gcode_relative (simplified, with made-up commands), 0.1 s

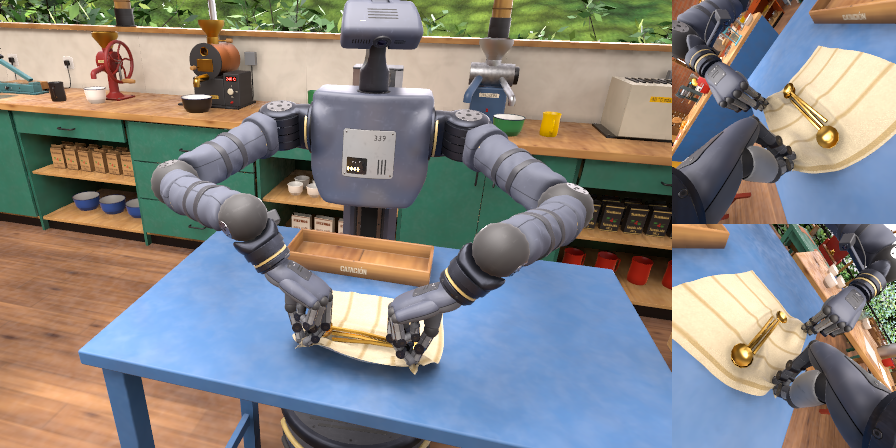R 592 -53 51, 15 -2 -99, -1 100 -2, 0, tips 15 38 125, 24 48 125, 7 50 126, -10 43 56, -22 42 51. L 611 116 52, 16 -2 -99, 21 98 2, 0, tips 15 -41 125, 24 -49 125, 6 -46 124, -10 -43 56, -22 -41 51. Base. Camera 1195 75 533, -90 -12 -42, -15 99 2

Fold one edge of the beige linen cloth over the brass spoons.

T1 G91 G1 X-9.7 Y0.9 Z5.1 A-0.7 B-4.0 C0.0 S0.0
T2 G91 G1 X-10.5 Y1.3 Z5.1 A-0.4 B-4.1 C0.1 S0.0
